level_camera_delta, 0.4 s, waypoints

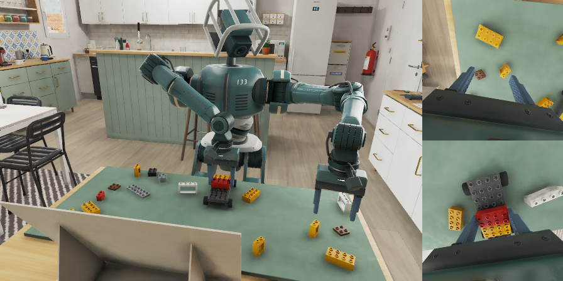R 39 481 846, 0 100 -2, -98 0 20, 63. L 325 439 620, 1 100 1, -93 1 36, 77. Base. Camera 546, 0 36 93, 100 -1 0

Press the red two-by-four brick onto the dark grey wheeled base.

R500515499501499499489 L500500500 B500500500
